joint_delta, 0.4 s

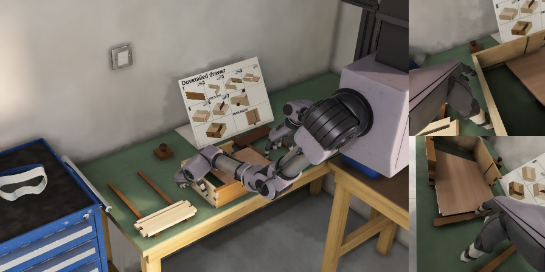R joints 23 3 64 22 -67 -45, 550 -256 35, -13 -11 -99, 77 62 -17, 64, tips 15 -7 124, 25 100 125, 5 43 74, -11 40 66, -27 38 60. L joints 27 -6 53 15 -43 -1, 619 142 40, -2 -34 -94, -100 2 1, 71, tips 15 12 123, 26 -103 124, 5 -44 74, -11 -40 66, -27 -38 59. Torso joints 575. Base. Camera -543 1155 1281, 62 -56 -55, -67 -74 1

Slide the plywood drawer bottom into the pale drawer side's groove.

R504471487471512509501t500499500i500501500m500500500r500499500l500500500 L500500500500500500497t501500500i500505502m500500500r500500499l500500500 B500500500
